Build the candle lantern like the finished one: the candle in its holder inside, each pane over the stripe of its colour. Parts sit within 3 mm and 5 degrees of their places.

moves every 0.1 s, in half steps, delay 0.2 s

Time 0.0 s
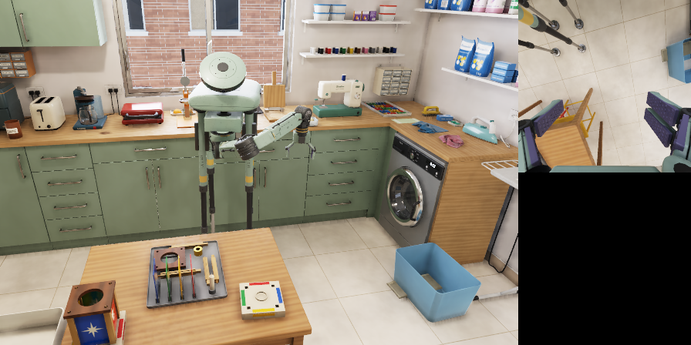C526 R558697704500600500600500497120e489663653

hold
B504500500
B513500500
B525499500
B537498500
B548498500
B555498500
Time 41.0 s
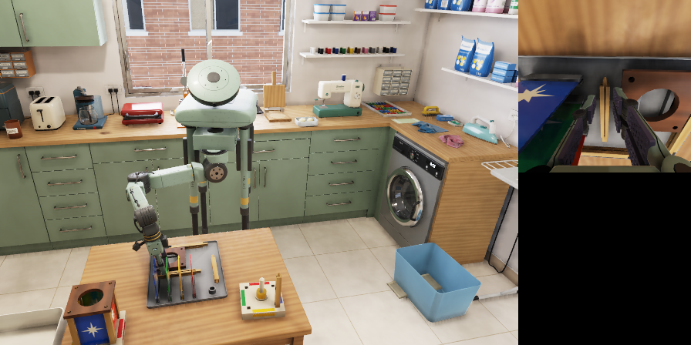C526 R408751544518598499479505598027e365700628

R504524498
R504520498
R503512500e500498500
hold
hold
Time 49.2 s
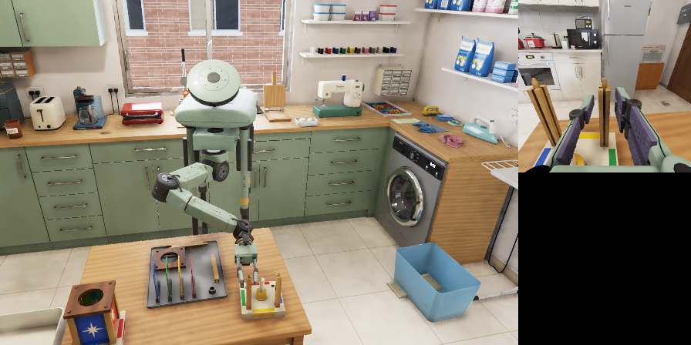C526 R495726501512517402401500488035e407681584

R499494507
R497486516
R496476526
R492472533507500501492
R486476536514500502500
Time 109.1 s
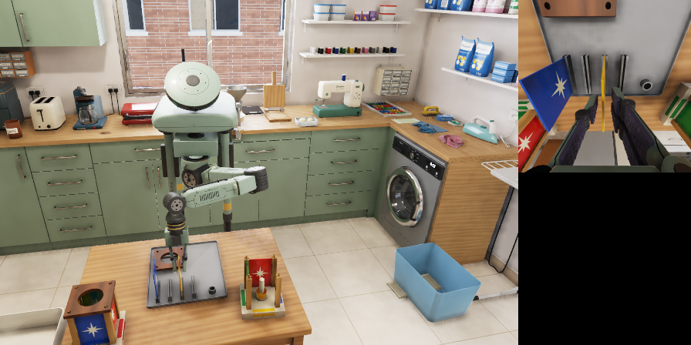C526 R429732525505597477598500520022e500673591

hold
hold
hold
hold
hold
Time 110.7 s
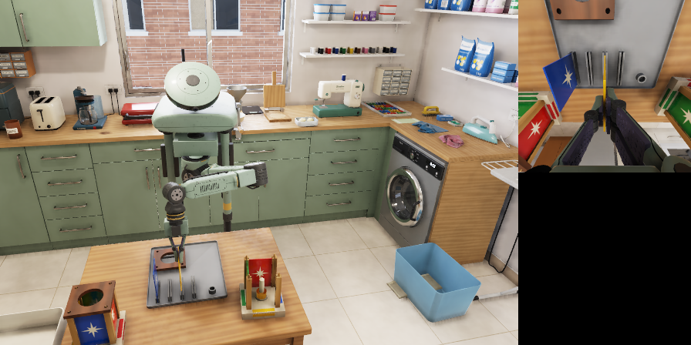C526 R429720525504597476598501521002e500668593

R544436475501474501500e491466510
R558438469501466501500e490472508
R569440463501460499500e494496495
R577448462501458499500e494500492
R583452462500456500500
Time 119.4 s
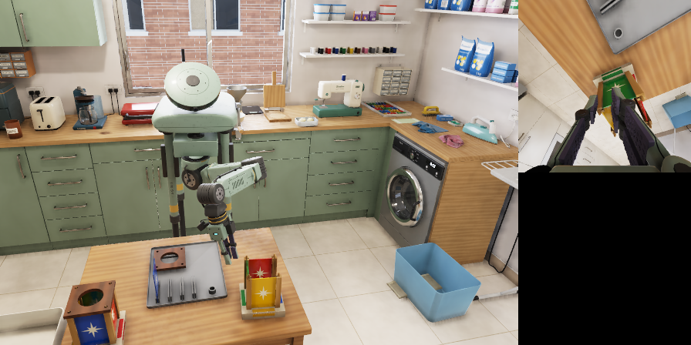C526 R475705507523597492535500594022e497662593

R398500524500540503500
R399500525501540501500
R401504523501540501500
R402508522501540501500e480500477
R403516523500540500500e479502476
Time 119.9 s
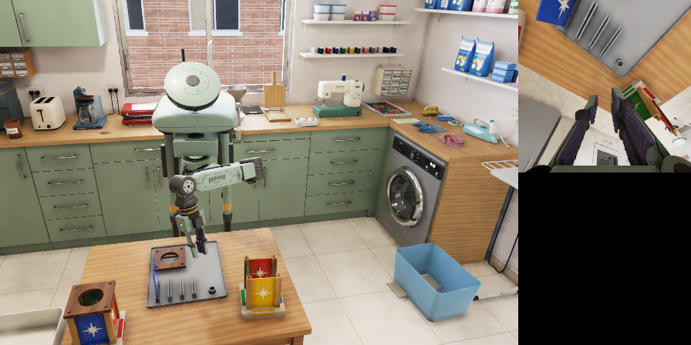C526 R447705514518597483568500573022e495662590

R406524523500540500500e480512471
R408534522500540503500e479518467
R412540520501538501500e477520466
R422544518500534500500e477522469
R442540510499526501500e482522475
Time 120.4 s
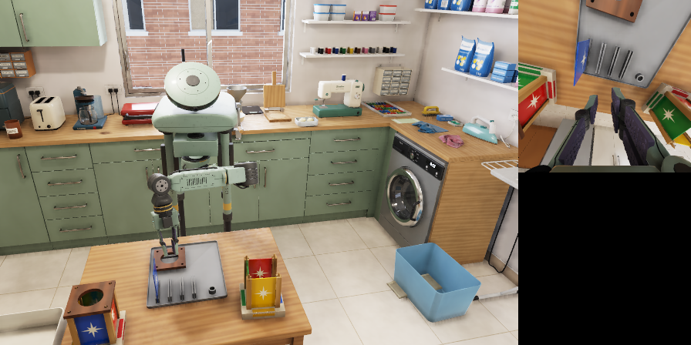C526 R421710520511597478591500542022e489664583

R463536505500518503500e489520482
R483526501501508501500
R493516499500504500500
R499508499
hold
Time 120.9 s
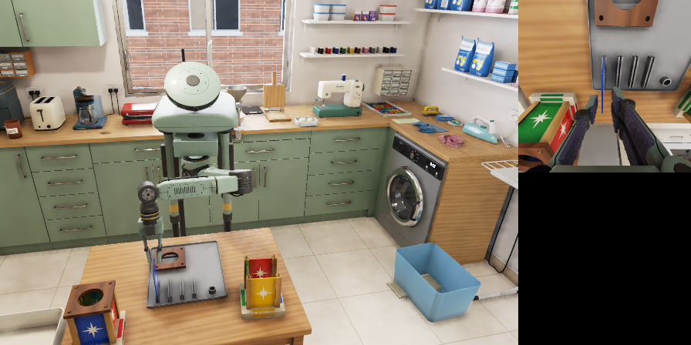C526 R407721523506597476598500522022e485669576

hold
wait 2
R501508499
R503518497
R503522494
R501524493
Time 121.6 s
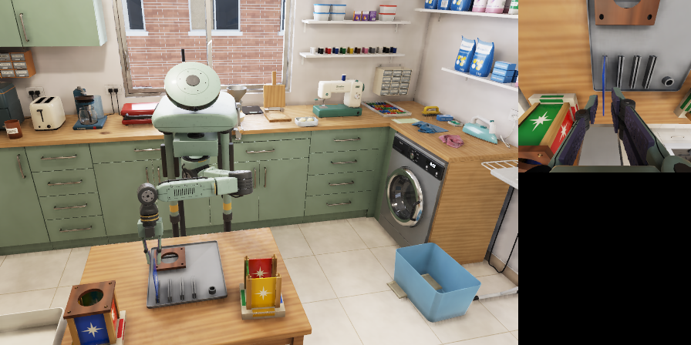C526 R407722522505597476598500521022e485670576

R501528493
R501532493
R501526493
R501516496
hold
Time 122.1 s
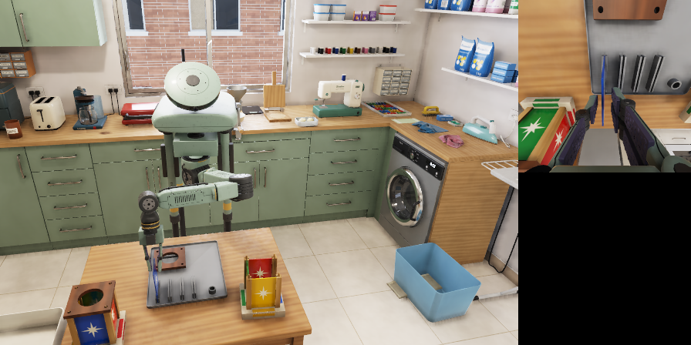C526 R407730521505597476598500521022e485674575

R500502500
R500500500500500500478
hold
hold
hold
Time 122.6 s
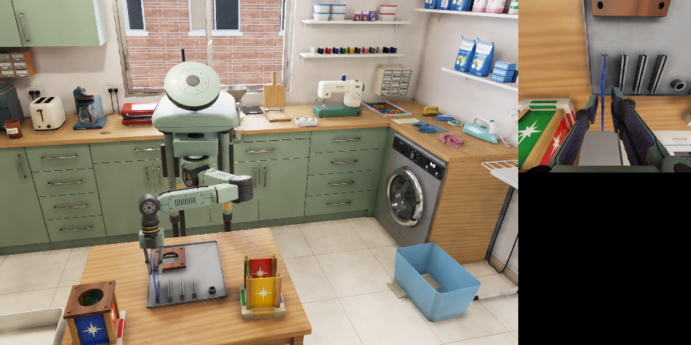C526 R407732520505597476598500521020e485675575

hold
hold
hold
hold
hold
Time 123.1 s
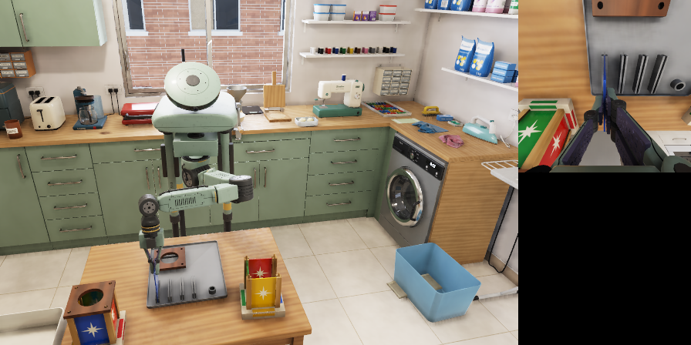C526 R407732520505597476598500521002e485675575

hold
R500494500
R500486500501502501500e499486504
R500472500e499484504
R500462500e499482504
R500454500
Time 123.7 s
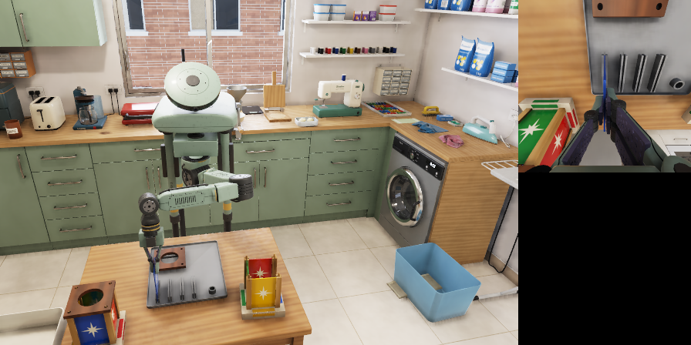C526 R407730520505597477598500520002e485674575

R501448501
R511444499
R525440499
R544436496e520474529
R559430497500502500500e526474537
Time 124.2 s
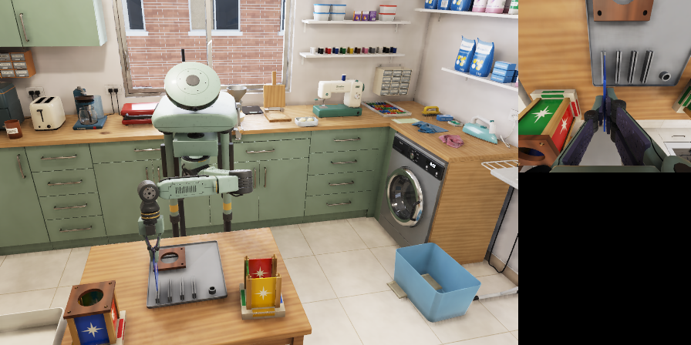C526 R409716520505597477598500520002e485668577

R571426496e530478541
R576424496499502499500e529482540
R578424495499502499500e525480538
R578428495501502499500e519480536
R583436494501502499500e520486534
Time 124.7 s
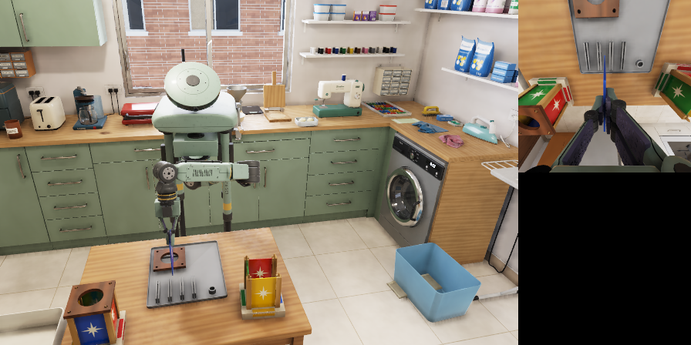C526 R427696519504597476598501518002e492663586

R586450494500502500500e523492534
R593468492499502499500e527502535
R599484495499502499500e530512535
R603494493500502500500e530516535
R606500493501502499500e527516533
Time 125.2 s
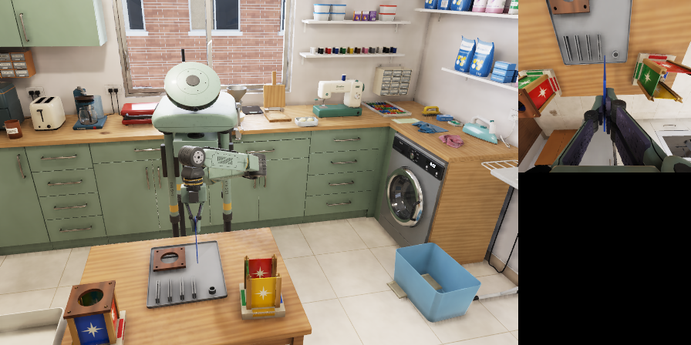C526 R451682517503597476599501516002e498660596

R605502495501502499500e523514529
R609500493499502499500e521514530
R606500493499502499500e517512523
R609500493e512510519
R607500495500502500500e509506514
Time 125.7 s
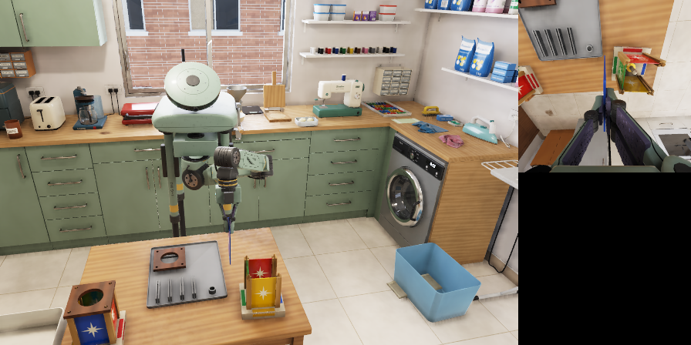C526 R480682516503597476599501514002e506664605

R603500493499504499500e506504508
R600500494e503502503
R597504494500502497500e500502497
R575510495e500504497
R552514496
